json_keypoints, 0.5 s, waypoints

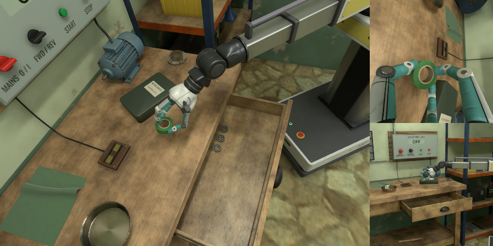R 976 95 257, 80 8 -60, 38 -84 40, 47, tips 0 -39 146, 12 7 140, -34 22 147. Camera 986 578 882, -10 -58 -81, -92 37 -15
{"arm": {"points": [879.7, 85.6, 328.8, 963.0, 122.4, 243.9, 988.1, 66.8, 270.4], "thumb": [0.0, -38.8, 146.5], "index": [12.3, 7.5, 140.1], "middle": [-34.3, 21.7, 146.9]}}

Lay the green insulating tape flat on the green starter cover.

{"arm": {"points": [882.1, -54.8, 328.8, 972.1, -38.3, 247.0, 984.4, -83.8, 267.6], "thumb": [0.0, -19.9, 141.3], "index": [11.9, 7.0, 140.3], "middle": [-17.9, -3.0, 138.4]}}
